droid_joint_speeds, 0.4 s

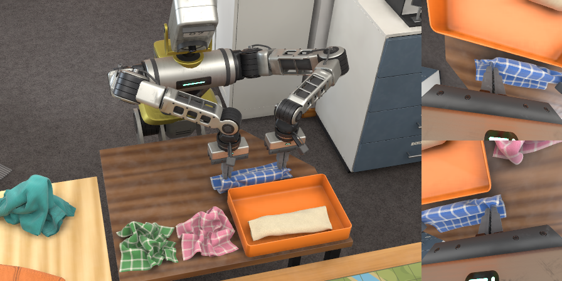R joints 125 5 -117 84 -51 75 -115, 434 17 878, 0 0 -100, 0 -100 0, 2. L joints 119 43 -110 101 -69 87 -126, 437 192 879, 0 0 -100, -1 -100 0, 2. Torso joints 234. Base. Camera 1632 -407 2164, -71 22 -67, 28 96 2

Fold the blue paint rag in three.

[-0.01, 0.01, -0.01, 0.06, -0.02, -0.04, 0.01, 0.98, -0.01, 0.03, -0.01, 0.08, -0.03, -0.03, 0.07, 1.00, 0.000, 0.000, 0.000, 0.000]
